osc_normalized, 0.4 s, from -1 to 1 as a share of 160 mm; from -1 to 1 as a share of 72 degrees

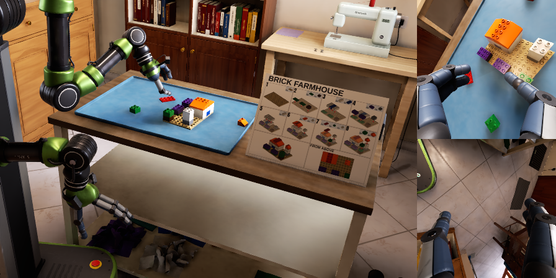R 307 -227 2, 52 -2 -86, 86 -3 52, 126, tips 0 -75 146, 12 74 147, -12 74 147. L 382 479 135, 52 48 -71, 17 -87 -46, 58, tips 0 40 140, 12 -34 136, -12 -36 138. Base. Camera 586 -1149 817, -2 87 -49, 100 6 7

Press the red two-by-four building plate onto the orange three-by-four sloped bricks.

[0.000, 0.000, 0.000, 0.000, 0.000, 0.000, -1.00, 0.000, 0.000, 0.000, 0.000, 0.000, 0.000, 0.000, 0.000, 0.000, -0.037, 0.211, -0.054, 0.325, 0.264, -0.328, 0.46, 0.000, -0.064, -0.026, 0.000, 0.037, -0.001, 0.000, 0.045, -0.009, 0.000, 0.000, 0.000]
